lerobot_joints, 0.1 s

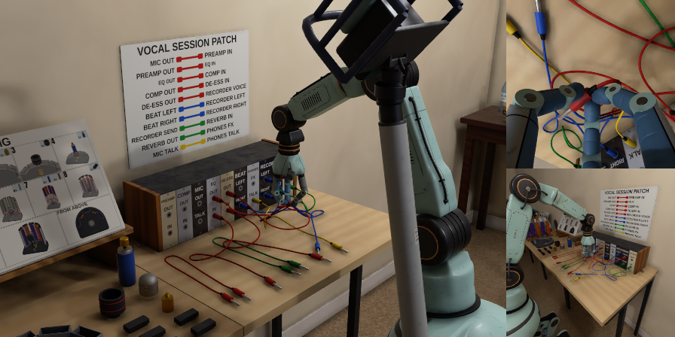R joints 3 7 104 0 58 -17, 430 -25 116, 0 -1 -100, 97 24 -1, 6, tips 0 -16 145, 7 6 143, -6 5 142. Torso joints 131. Base. Camera -597 1187 782, 65 -68 -33, -72 -69 0
{"j1.pos": 3.1, "j2.pos": 6.7, "j3.pos": 103.8, "j4.pos": 0.1, "j5.pos": 57.9, "j6.pos": -17.1, "grip.pos": 4, "thumb_x.pos": 0.0, "thumb_y.pos": -16.1, "thumb_z.pos": 145.3, "index_x.pos": 6.8, "index_y.pos": 5.8, "index_z.pos": 143.3, "middle_x.pos": -5.8, "middle_y.pos": 5.4, "middle_z.pos": 142.5, "t1.pos": 131.1, "forward.pos": 0.0, "left.pos": 0.0, "turn_left.pos": 0.0}

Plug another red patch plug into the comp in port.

{"j1.pos": -3.9, "j2.pos": 10.2, "j3.pos": 98.9, "j4.pos": -1.0, "j5.pos": 59.5, "j6.pos": -31.5, "grip.pos": 13, "thumb_x.pos": 1.0, "thumb_y.pos": 13.8, "thumb_z.pos": 125.2, "index_x.pos": -12.8, "index_y.pos": -14.2, "index_z.pos": 124.1, "middle_x.pos": 7.1, "middle_y.pos": -16.5, "middle_z.pos": 127.4, "t1.pos": 131.1, "forward.pos": 0.0, "left.pos": 0.0, "turn_left.pos": 0.0}
